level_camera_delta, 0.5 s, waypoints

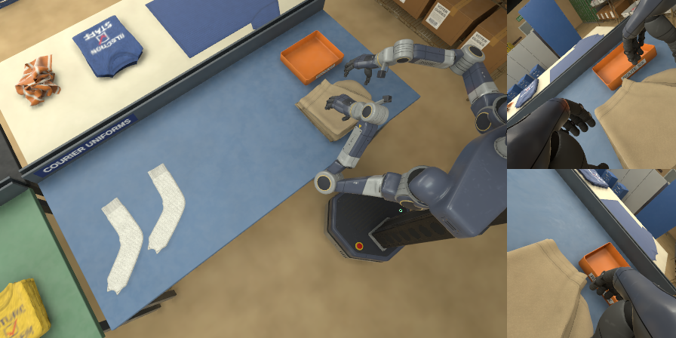R 449 1044 801, 3 100 -2, -85 3 53, 80, tips 15 -1 124, 21 94 125, 4 94 125, -13 94 122, -28 95 107. L 346 1018 613, -3 99 10, 52 10 -85, 55, tips 15 -12 124, 21 -82 125, 4 -82 125, -13 -82 121, -28 -85 110. Base. Camera 2016, -1 94 33, 100 1 0

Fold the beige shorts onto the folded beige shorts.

R433595530498493496501t500500500i500500500m500500500r500500500l500500500 L500500500500500500499t500500500i500500500r500500500l500500500 B500500500
